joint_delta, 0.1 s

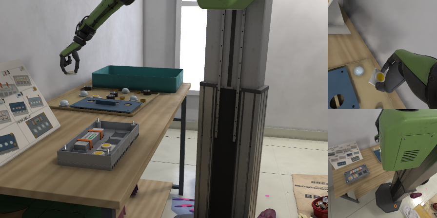R joints -53 68 34 35 100, 75 -761 160, -3 5 -100, 79 -62 -6, 20, tips 15 23 124, 16 71 125, 6 45 62, -10 43 56. Torso joints 880. Base. Camera 1222 499 461, -81 -51 -28, -54 84 2

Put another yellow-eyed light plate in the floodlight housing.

R485504595436470485t500509498i501490498m500500500r500500500 B500500500
